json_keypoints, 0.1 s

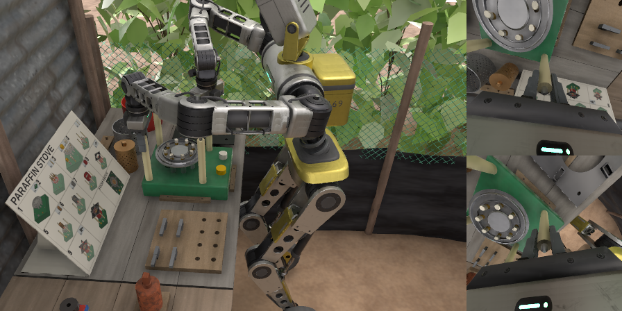R 291 -111 178, 0 0 -100, -73 -68 0, 22. L 499 27 180, 1 0 -100, 17 99 0, 22. Base. Camera 363 1114 947, -10 -79 -60, -99 13 0
{"right": {"points": [291.0, -110.7, 298.4, 306.0, -96.5, 178.3, 275.4, -124.9, 178.4]}, "left": {"points": [498.5, 27.3, 299.7, 502.8, 47.9, 179.7, 495.6, 6.3, 179.8]}, "base": [0.0, 0.0, 0.000]}

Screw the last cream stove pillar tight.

{"right": {"points": [290.8, -110.0, 298.4, 310.4, -91.8, 178.4, 270.6, -128.1, 178.4]}, "left": {"points": [498.1, 28.2, 299.7, 503.6, 54.7, 179.7, 493.9, 1.4, 179.8]}}
